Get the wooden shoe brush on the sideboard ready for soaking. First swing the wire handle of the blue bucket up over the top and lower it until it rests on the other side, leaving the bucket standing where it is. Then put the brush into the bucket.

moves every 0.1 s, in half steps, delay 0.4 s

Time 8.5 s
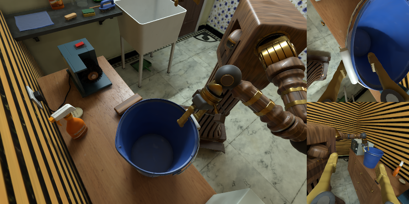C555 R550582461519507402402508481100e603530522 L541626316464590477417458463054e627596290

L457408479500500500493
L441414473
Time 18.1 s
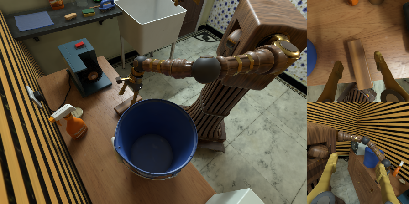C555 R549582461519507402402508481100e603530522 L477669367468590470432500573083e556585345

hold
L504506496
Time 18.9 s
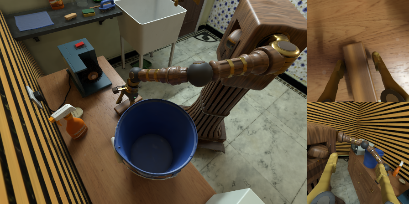C555 R549582461519507402402508481100e603530522 L472681363468590470432500573074e555595351

hold
hold
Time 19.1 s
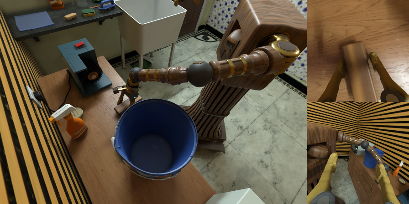C555 R549582461519507402402508481100e603530522 L473681363468590470432500573053e555595351

hold
L507464498
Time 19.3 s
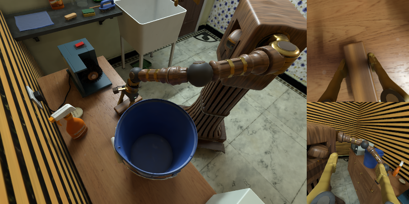C555 R549582461519507402402508481100e603530522 L473681363468590470432500573051e555595351

L507432498500500500500
L507394493500496500500
L511372485501492499500
L512360475501486499500
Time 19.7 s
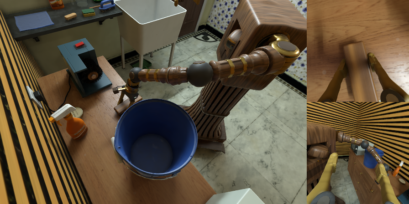C555 R549582461519507402402508481100e603530522 L473681363468590470432500573051e555595351

L514356470504482498500
L517358461504478498500
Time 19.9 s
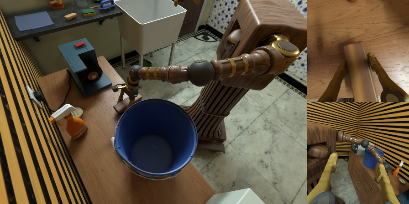C555 R549582461519507402402508481100e603530522 L472676363468590470432500573051e555593349

L519360455506474497500
L522362450506470497500
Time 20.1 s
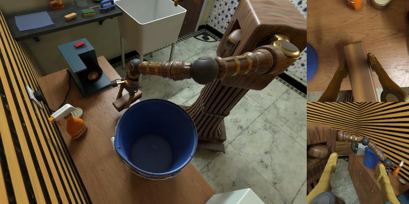C555 R549582461519507402402508481100e603530522 L473665362468590470430500572051e556587346

L525364447506466497500
L529368439506464497500
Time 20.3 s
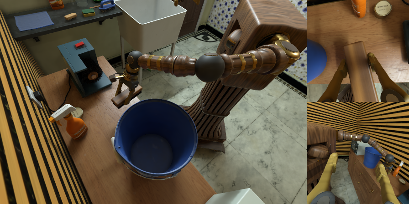C555 R549582461519507402402508481100e603530522 L473654359470590469427499568051e557581343

L535374432507464495500
L544384423507464495500
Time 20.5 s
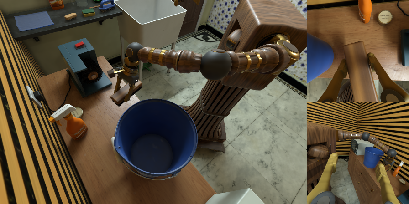C555 R549582461519507402402508481100e603530522 L474643356473591469422498563051e559575340

L552392414507464495500
L560408406506464497500
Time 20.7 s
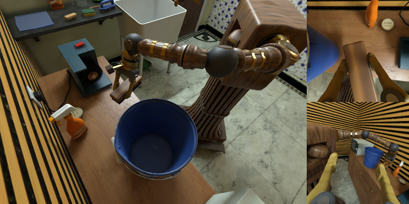C555 R549582461519507402402508481100e603530522 L476632352476592468416498555051e561570338

L568420397506464497500
L576440391506464497500
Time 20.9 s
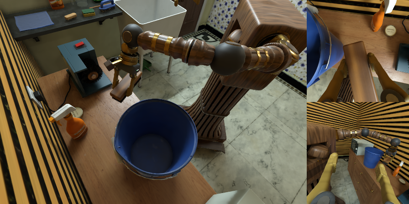C555 R549582461519507402402508481100e603530522 L478622346481593468411498546051e563566336

L582456388507464495500
L587474385506466497500
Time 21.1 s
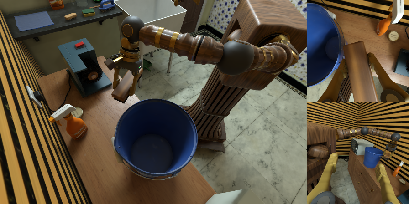C555 R549582461519507402402508481100e603530522 L482613339485594468407498537051e565562333

L589488383506468497500
L589506383506472497500e528528455
